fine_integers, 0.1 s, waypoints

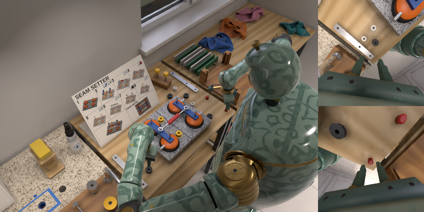R 215 -374 49, -17 -10 -98, 51 -86 0, 31. L 403 191 143, -1 0 -100, -96 -27 1, 40. Base. Camera 114 613 1123, 30 -57 -77, -87 -49 2
21461,-37391,4905,29668,8172,-2928,3080,40302,19148,14309,24974,-18961,-134,3973,0,0,0

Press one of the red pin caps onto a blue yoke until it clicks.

21422,-37566,3549,29681,8177,-2779,3080,40224,19146,14246,25025,-18986,-68,3973,6,22,-10
